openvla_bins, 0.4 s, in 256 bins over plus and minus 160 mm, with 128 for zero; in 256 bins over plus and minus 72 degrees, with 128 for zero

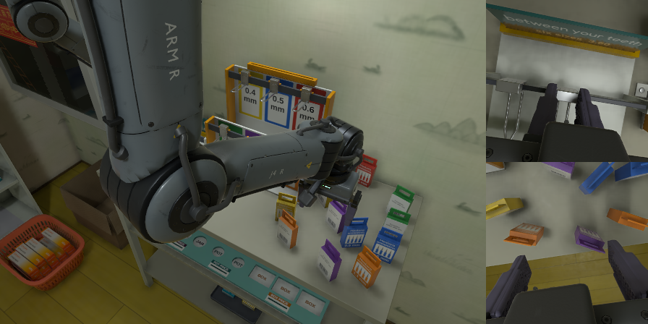R 184 104 740, 8 68 73, 85 33 -40, 94. L -222 -126 1177, 23 46 86, 85 34 -41, 25. Base. Camera 753, -1 -76 -65

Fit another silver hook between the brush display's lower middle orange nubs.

128 128 128 128 128 128 255 128 116 116 128 128 128 54 128 128 128
